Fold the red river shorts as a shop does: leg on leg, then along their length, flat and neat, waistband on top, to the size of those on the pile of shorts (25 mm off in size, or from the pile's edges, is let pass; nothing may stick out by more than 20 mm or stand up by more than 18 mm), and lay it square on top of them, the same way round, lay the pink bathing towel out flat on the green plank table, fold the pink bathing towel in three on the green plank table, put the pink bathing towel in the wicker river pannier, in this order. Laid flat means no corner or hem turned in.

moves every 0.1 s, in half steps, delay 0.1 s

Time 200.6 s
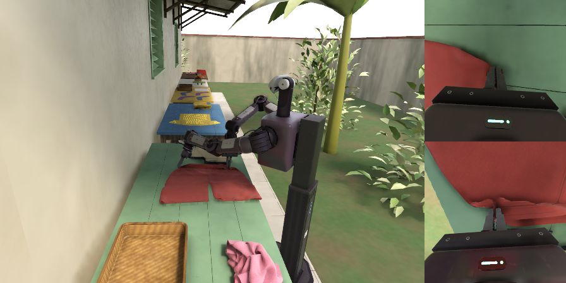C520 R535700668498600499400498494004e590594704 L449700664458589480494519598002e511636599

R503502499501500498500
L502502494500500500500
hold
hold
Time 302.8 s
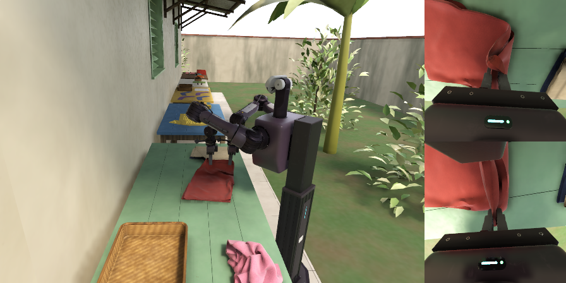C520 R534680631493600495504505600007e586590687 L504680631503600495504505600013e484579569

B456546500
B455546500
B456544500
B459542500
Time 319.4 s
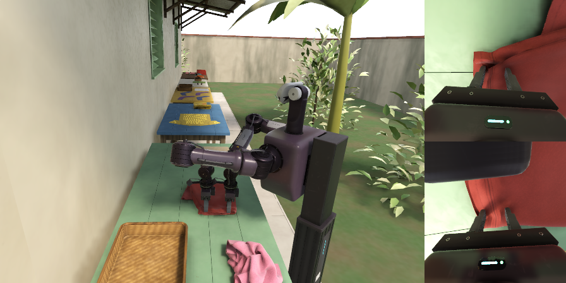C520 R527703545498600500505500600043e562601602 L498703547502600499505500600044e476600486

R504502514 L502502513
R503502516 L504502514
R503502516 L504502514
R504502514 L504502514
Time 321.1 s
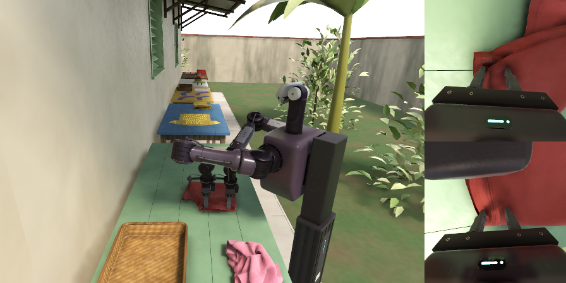C520 R528700552498600500505500600043e565599607 L498700553502600500505500600044e476598491

R503452511499500502503e515466511 L499452510498500499500
R504454514499500502500e518470516 L496454513
R503456516497500503500e522478522 L492456518497500501504
R501458521495500503500 L491456522495500503500e510462527
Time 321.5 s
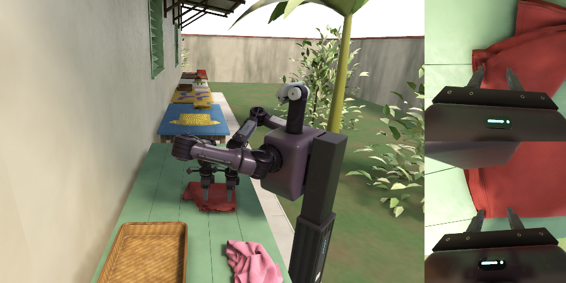C520 R528690554496600500505501600052e569592610 L497690556503600499505500600051e476594490

R502458526495500503505 L490458524495500503503e516452535
R503460528 L487460527495502503500e514462534
R503464530497500501500 L484462530495502503500e512474533
R501466530497502503500 L483466532e517470537
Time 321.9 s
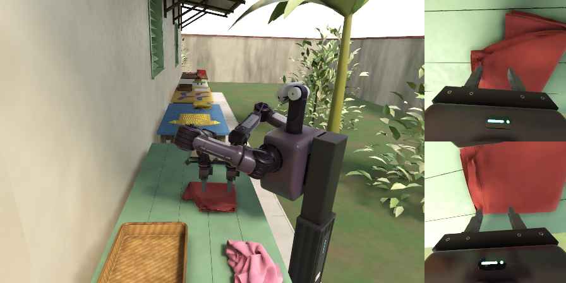C520 R528680560494600496505504600057e575587616 L494681561501600496505504600058e479585496

R501470530497502503500 L486470531497500503500e520466536
R503478524497500501500 L490476524e515478530
R505486516498500499503 L494486517497500501503
R502494507 L496494507
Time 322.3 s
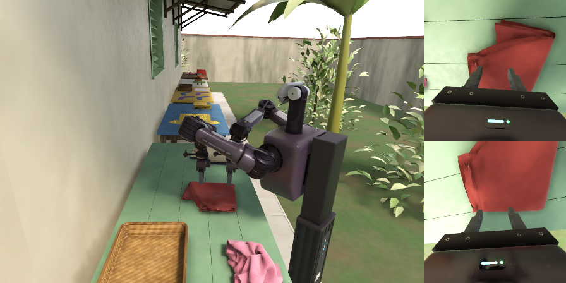C520 R528674566493600494506507600057e582584621 L491674568500600493506507600058e483579503

hold
R503500499
L503498499
hold
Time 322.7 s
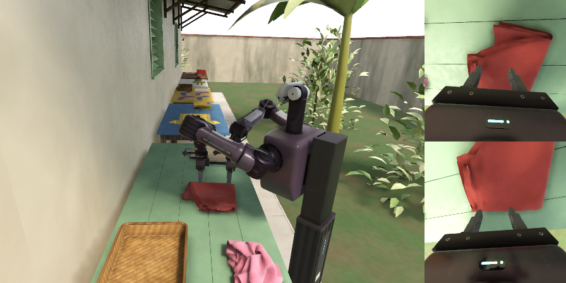C520 R528673567493600494506507600060e582584622 L490673569500600493506507600061e483579504

hold
hold
B503497500
B512489500
B523479500
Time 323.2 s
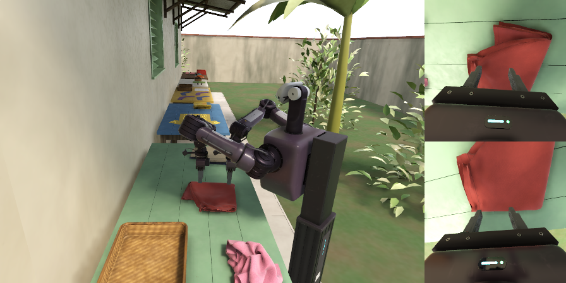C520 R528673567493600494506507600060e583584623 L490673569500600493506507600061e483579505

B531471500
B536466500
B536467501
B530472501
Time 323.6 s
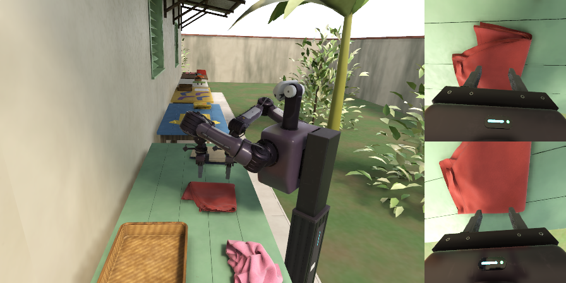C520 R527674585493600493506507600060e582584640 L489674587500600493506507600061e483579523

B520481500
B509492500
hold
hold
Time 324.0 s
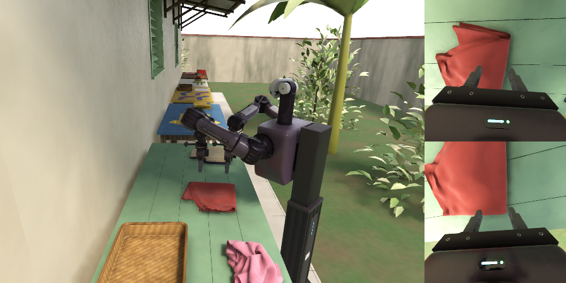C520 R527674599493600493506507600060e581584653 L489673601500600492506508600061e482578535

hold
hold
hold
hold
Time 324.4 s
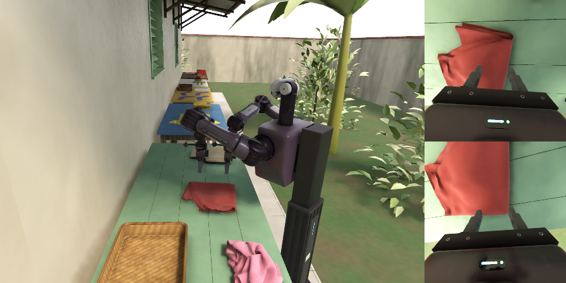C520 R526673597493600494506507600060e581584652 L488673599500600493505507600061e482579534

hold
hold
hold
R504504501498500499497 L499504502500500500497
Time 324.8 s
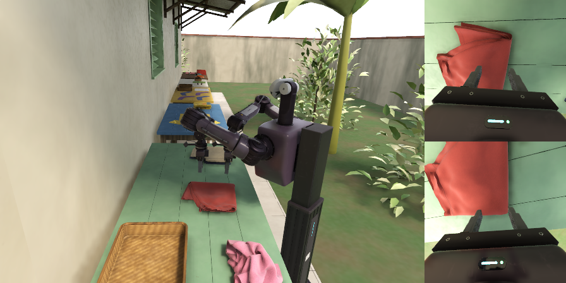C520 R526673597493600494506507600060e581584653 L488673599500600493506507600061e482579535

R504510506498500499494 L498510506497500501494
R506518508496500501500 L496518507495500503500
R510524509494498500490 L495524509493500502494
R510528509492498499500 L492528510493500502500
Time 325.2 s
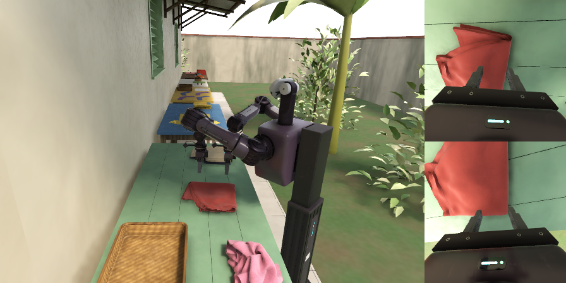C520 R527676598493599492506509599057e582586654 L487676600499600491505509599055e482580537

R509530511492500499495 L490530511492500504496
R509530511494500500500 L490530511492498504500
R510530509492498499496 L490530511493498502496
R510530509492498498500 L490528511495500503500
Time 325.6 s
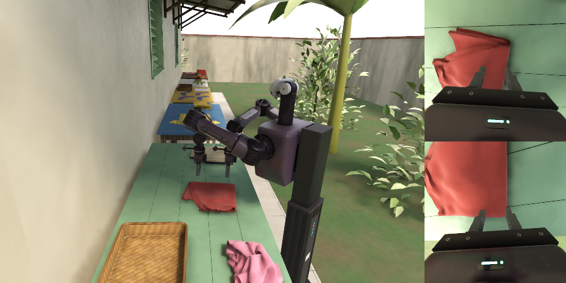C520 R528683601494599486505515599045e584591658 L485683603497599485504515599046e483583546

R508526509494498498500 L492526510495500503500
R506518506496500501500 L496518507497500503500
R507512504497500501500 L497510503497500501500
L500504500
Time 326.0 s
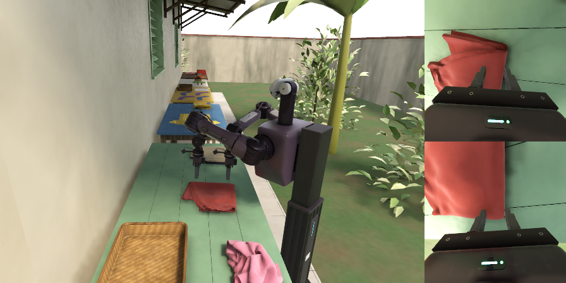C520 R530689603495598481504519598041e587596661 L483689605496598481504519598042e485587552

R503500499
hold
hold
R503502499 L502502501
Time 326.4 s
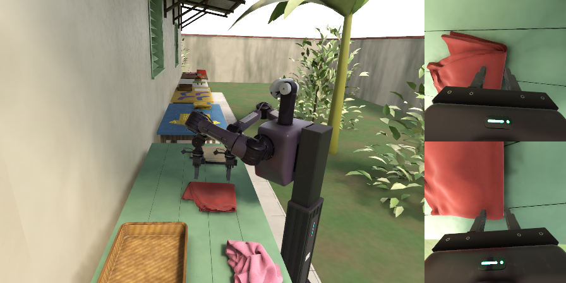C520 R530689603495598481504520598041e587596661 L482689605496598480504520598042e485587553

R503506499498500499497 L502506501
R502512501e498502499 L502512501499500502500
R502516501 L502516501499500502497
R501520498 L503518499
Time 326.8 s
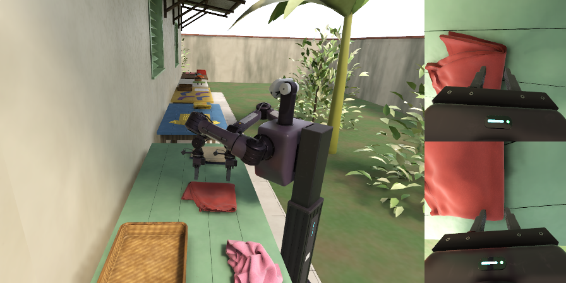C520 R530691603496598480504521598041e587597661 L482691606496598480504520598042e485588554

R501522498 L501520498498500499500
R502520501497500501500 L500522500
R502522501 L502522501
R503522499 L503520499
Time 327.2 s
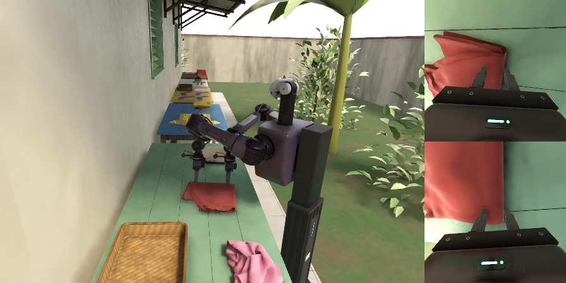C520 R530696603495598479504521598038e586600661 L482696606496598479504521598039e485591556

R503520499 L503520499
R503520499 L501520498
R503518499 L503518499
R500514500 L503514499
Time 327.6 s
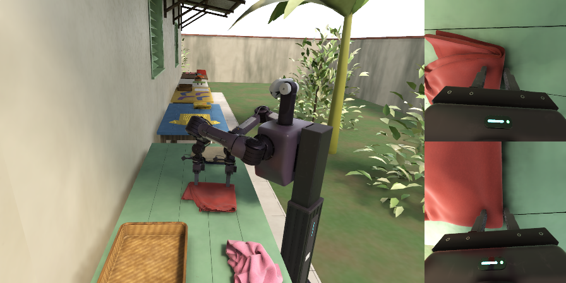C520 R530701603495598478504522598038e586603661 L482701606496598479504521598039e485594557

R503508499 L503508499
R503504499
hold
hold
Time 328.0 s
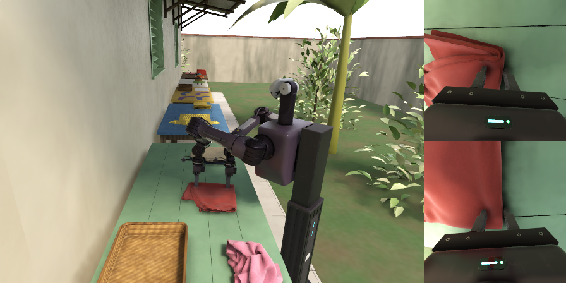C520 R530703603495598478504522598038e585604661 L482703606496598479504521598039e485595557

R503502499500500500495 L503502499500500500496
Le507498511
hold
hold
L501500498
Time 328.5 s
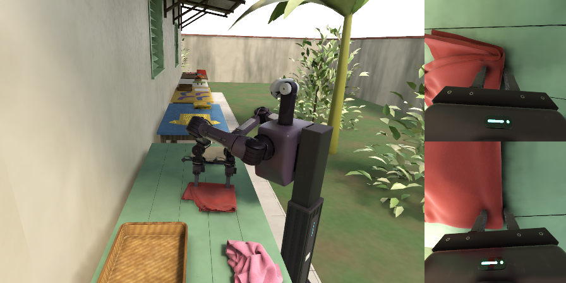C520 R530703603495598479504521598035e585604661 L482703606496598479504521598035e486595558

hold
R501500498498500499495 L501500498498500499494
R501500496496500501500 L501500496496500501500
R501500496496500501495 L502500494496500501496
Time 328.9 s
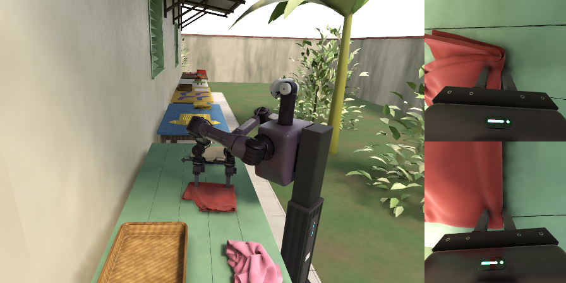C520 R530703603496597478504522597029e585604661 L482703606496598478504522597030e486595558

R502500494494500500500 L502500494496500501500
R502500494494500500494 L502500494493500502494
R502500494494500500500 L502500494491500501500
R502502494491500501493 L500500494492500499495
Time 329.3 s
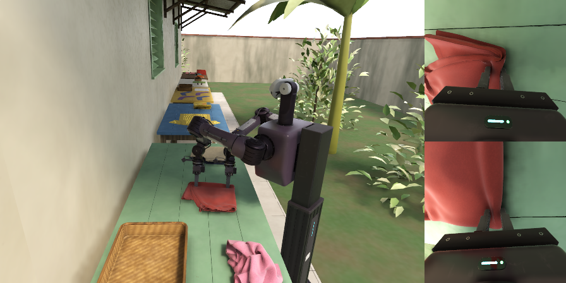C520 R530703602495596473504527596022e587605662 L482703605495596474504526596022e488595560

R500502494489500501500 L501500492489500501500
R502502492487500500492 L501500490487500500493
R502502492487500500500 L501500492487500500500
R502502492487500500494 L501502492489500501494
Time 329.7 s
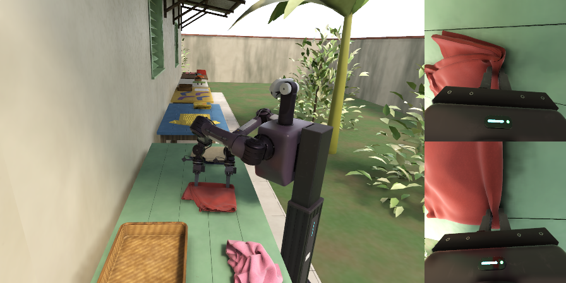C520 R530702601495594466503534594015e590607664 L482703604495594466504534594014e491596565

R502502492492500499500e504504501 L501500492491500501500
R502504492496500499500 L501500490493500502500
hold
L500502494
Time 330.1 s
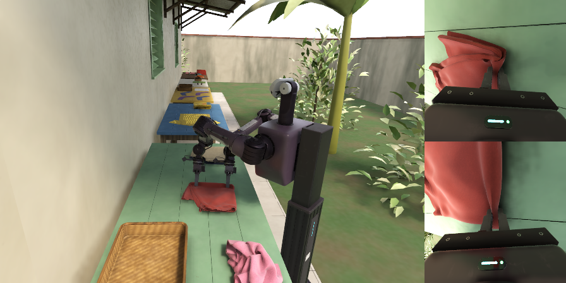C520 R530702601494591460504541591012e591608665 L482702603494591460504540591012e494597569

R503504497500500500494 L499502496500500500490
hold
R503504497501500498495 L500502494500500500495
R503504497501500498495 L500504494500500500495
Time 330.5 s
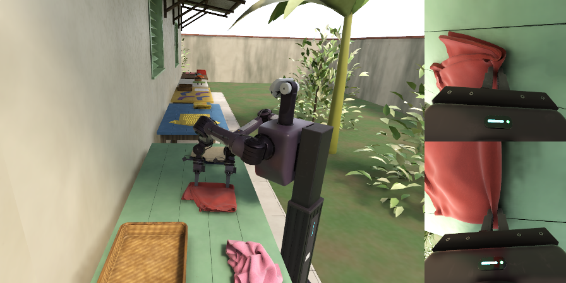C520 R529702600494591459503541591010e592608665 L482702603494591460503541591009e494598569

R503506497503500499495 L499504496500500500495
hold
hold
hold
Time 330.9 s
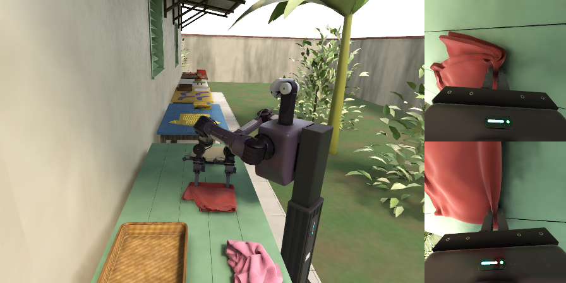C520 R529702600494591460504541591009e591608665 L482702603494591460503541591009e494597569

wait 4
R505502497 L499502496
R504498499 L501498496
R504492499 L501490498
R504486501 L503484499
R503482503500500500500 L504480501
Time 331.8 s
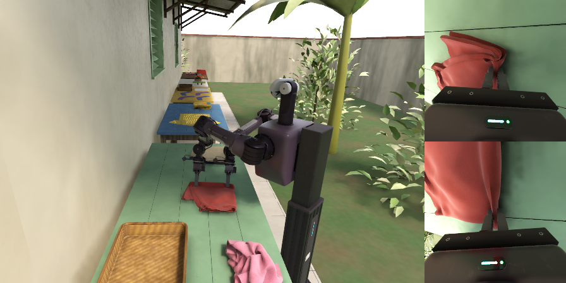C520 R530701600494591460504541591009e592608665 L482701603494591460504541591009e494597569

R503478505 L504478501e510486508
R503478505 L504478501e513480506
R504478506503498499500 L504478501500498500500e510484503
R504478506 L506478502503498499500e504486499
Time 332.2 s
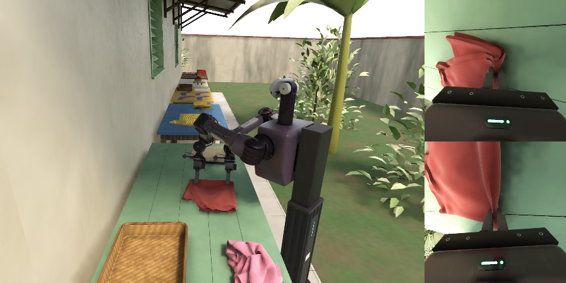C520 R530697601494591460504541591008e593606666 L483697604494591460504540591008e495593569

R504480506504498501500 L506478502503498499500
R506482506504498501500 L506482500502498501500
R506482506503498499500 L504484499502498501500
R505486504503498499500 L504486501502498501500
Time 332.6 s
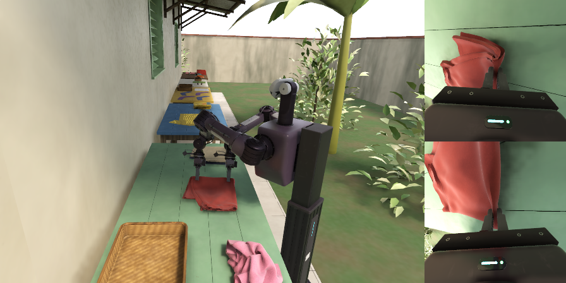C520 R531693603495592462502538592008e594603666 L484693604495592461502539592008e495589568

R503492503 L503490499502498501500
L503496499
hold
hold
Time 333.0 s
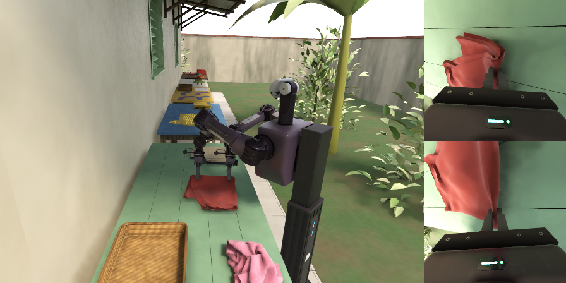C520 R531691604496593463502537593008e595601666 L484691605496593463501538593008e494588566

R503498499
R503498499
hold
L501498496
hold
L501498496
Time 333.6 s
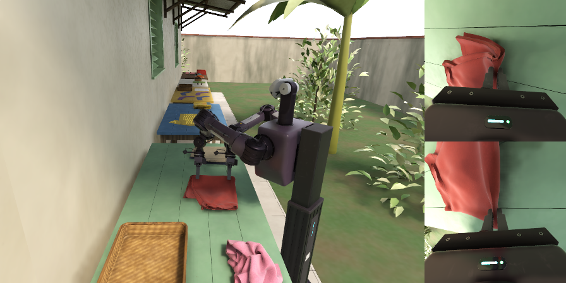C520 R531691604496593463502537593008e595601666 L484691605496593462501538593008e494588566

hold
hold
hold
B501498500
B506494500
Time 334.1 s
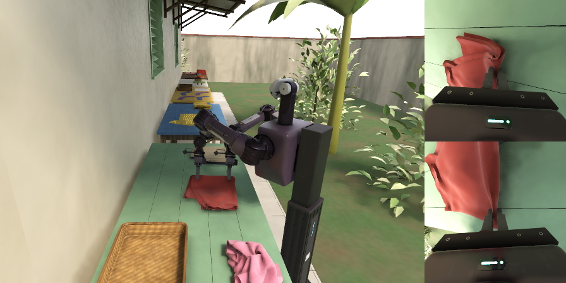C520 R531691604496593463502537593008e595601666 L484691605496593463501538593008e494588566

B512487500
B519480500
B525474501
B530469501
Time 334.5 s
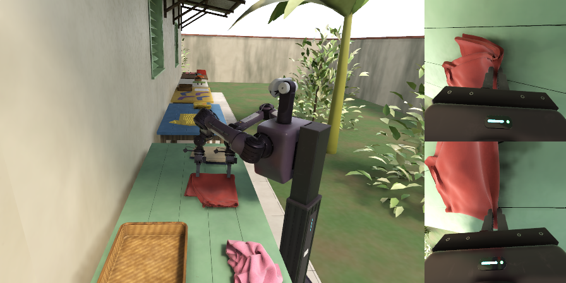C520 R531691613496593463502537593008e595601674 L484691613496593463501537593008e494588574

B535464500
B539459500
B541456501
B543454501
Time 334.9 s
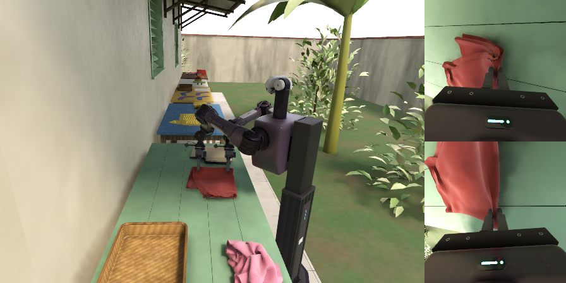C520 R531691636496593463501537593008e595601696 L484691637496593463501537593008e495588595

B545452501
B546451501
B546452501
B545454501
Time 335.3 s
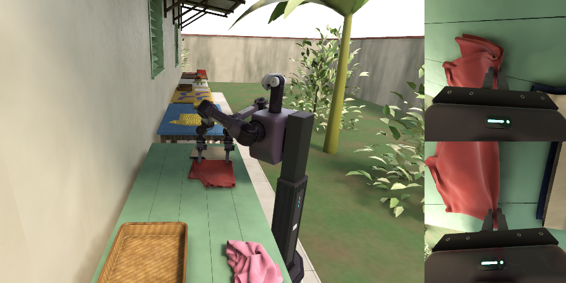C520 R532691666496593463501537593008e595601725 L485691666496593462501538593008e495588624

B543455501
B539458501
B535463501
B531467500
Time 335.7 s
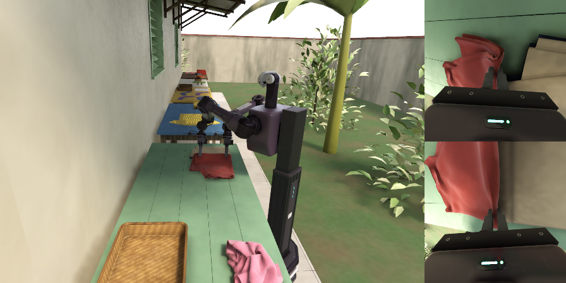C520 R532691693496593462501538593008e595601753 L485691693496592462500538593008e495588652

B526472500
B520479501
B515485501
B509491500
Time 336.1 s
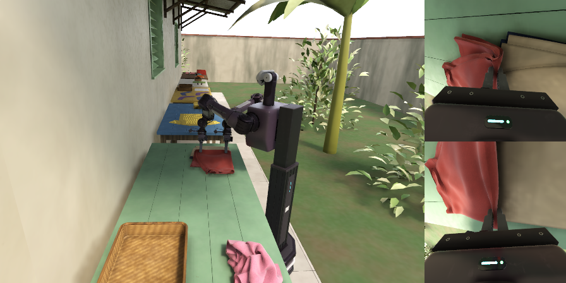C520 R532691709496592462501538593008e595601770 L485691709496592462500538593008e495588669

hold
hold
hold
hold
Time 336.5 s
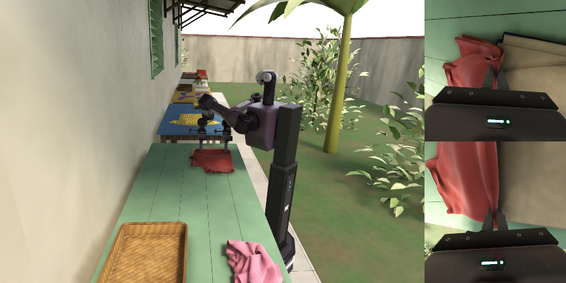C520 R532690710496593463501537593008e595601773 L485690710496593463500538593008e495588672

hold
hold
hold
hold
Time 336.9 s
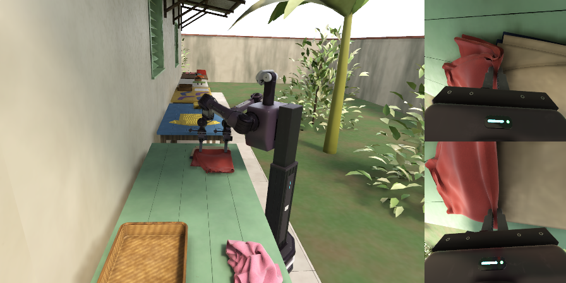C520 R532691710496593463501538593008e595601773 L485691710496593462500538593008e496588672

B502498500
B509492500
B519482500
B529472500
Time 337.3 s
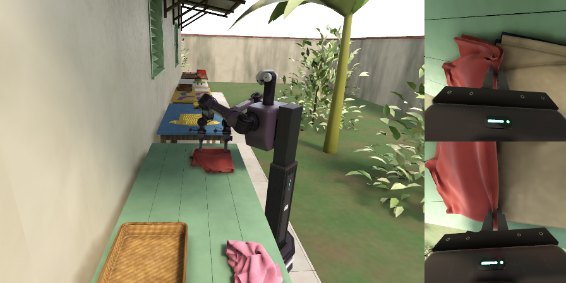C520 R532690712496593463501537593008e595601775 L485690712496593463500537593008e495588674

B535465500
B537463500
B536465500
B530471501
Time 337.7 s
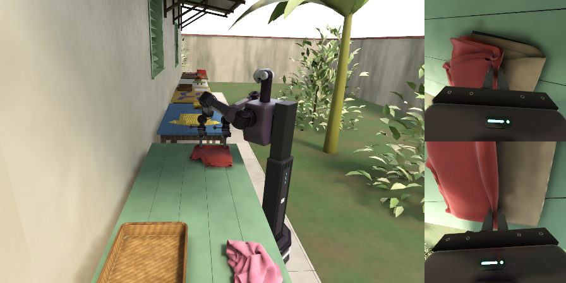C520 R531691736496592462501538592008e595601796 L484691736496592462500538592008e495588695

B521480501
B510491500
hold
hold
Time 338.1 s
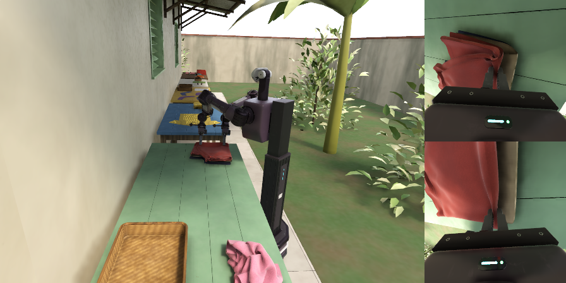C520 R531691747496592462501538593008e594601809 L484691747496592462500538592008e494588708

hold
hold
hold
hold
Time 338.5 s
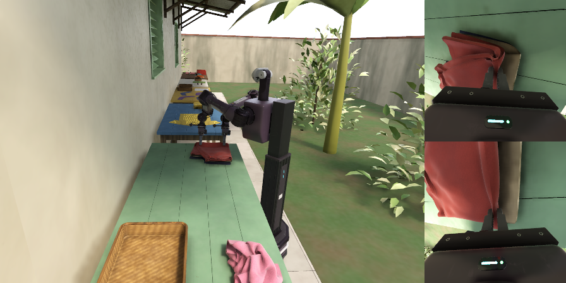C520 R531691746496593463501537593008e594601809 L484691746496593463500537593008e494588707

hold
hold
hold
R502500501 L502500501
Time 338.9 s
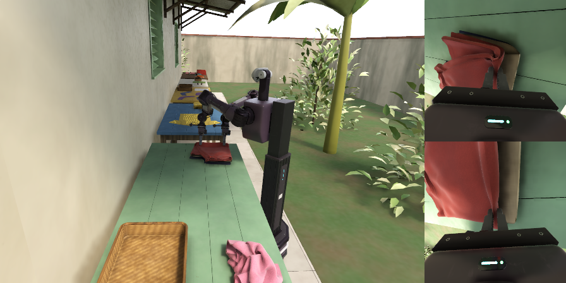C520 R531691746496593463501537593008e594601809 L484691746496593462500538593008e494588708

R501502504 L501502503
R502504507 L501504504
R502506507 L502506507
R501508509500498500500 L501506509
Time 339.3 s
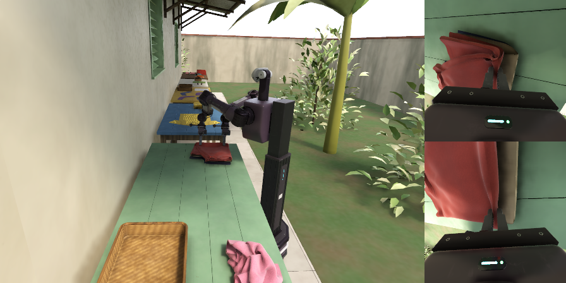C520 R531691747496593462501538593008e594601809 L483691747496593462500538593008e495589709

R503508511 L501508509
R503510509 L502510507
R501512509 L502510507
R501512509 L502512507
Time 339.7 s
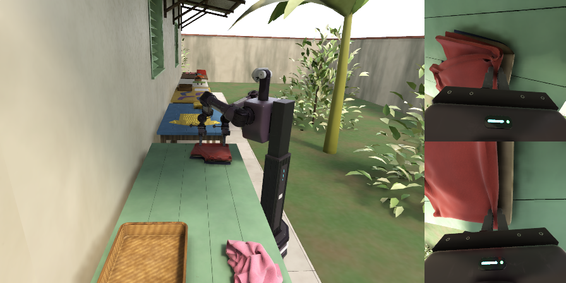C520 R531693749496592462500538592009e595602810 L484693749496592462500538592009e496591711

R502514507 L502514507
R502516507 L503514505503500499500
R502516507 L501512504
hold
